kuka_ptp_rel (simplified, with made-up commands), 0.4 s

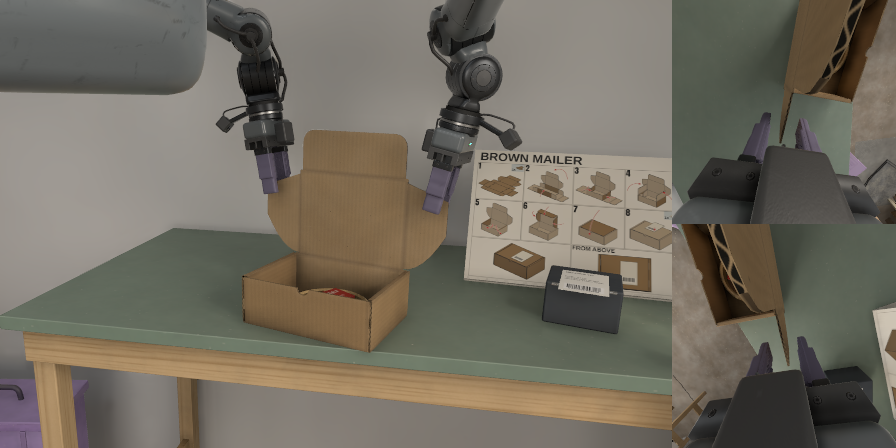R joints 94 2 -115 45 -68 31 37, 624 -49 208, -6 20 -98, 98 18 -3, 38. L joints 106 39 -125 84 -57 22 59, 567 259 208, 1 -21 -98, -98 -19 2, 38. Torso joints 619. Base. Camera -185 -451 376, 78 59 -23, 61 -79 2

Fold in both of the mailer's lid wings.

R: PTP_REL {A1 -0.45, A2 1.53, A3 2.05, A4 2.33, A5 -0.04, A6 -2.69, A7 3.27}
R: GRIP(0.0)
L: PTP_REL {A1 -0.49, A2 0.91, A3 0.97, A4 1.38, A5 -0.07, A6 -1.71, A7 3.49}
L: GRIP(0.0)
